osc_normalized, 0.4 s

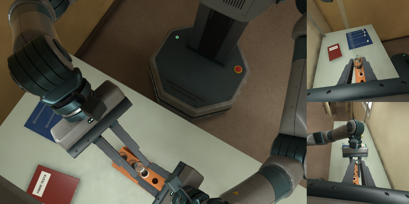R 698 57 414, 17 68 -71, 97 -26 -2, 19. L 700 60 235, -5 -69 -72, -100 7 0, 29. Camera 714 103 983, -24 -14 -96, -51 86 0

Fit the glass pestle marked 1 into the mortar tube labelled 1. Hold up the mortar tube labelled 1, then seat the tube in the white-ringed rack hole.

[0.000, 0.000, -0.204, 0.000, 0.000, 0.000, 1.00, 0.000, 0.000, 0.000, 0.000, 0.000, 0.000, 0.70]
